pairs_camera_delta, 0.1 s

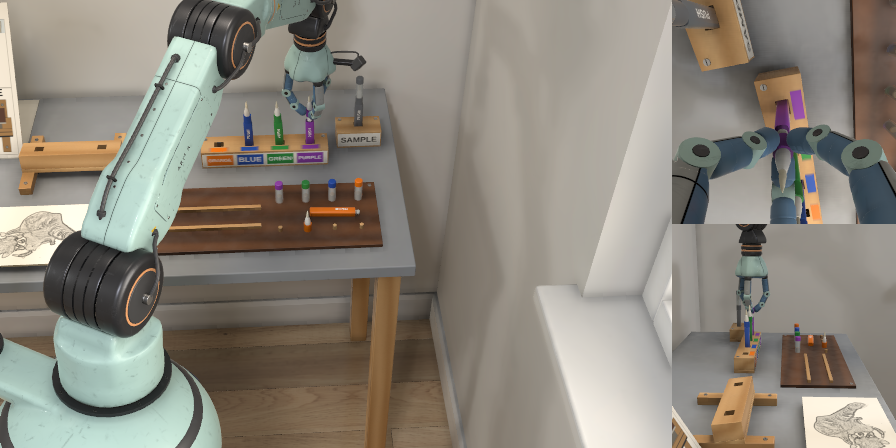R -50 -221 1783, -2 71 70, -60 56 -58, 9, tips 0 -12 146, 10 5 146, -12 6 146. Base. Camera 2015, 1 -71 -70

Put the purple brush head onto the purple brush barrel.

position x=+0 y=+4 z=+4 grip=-9 thumb thumb_x=+0 thumb_y=+12 thumb_z=-6 index index_x=-15 index_y=-7 index_z=-9 middle middle_x=+17 middle_y=-10 middle_z=-10
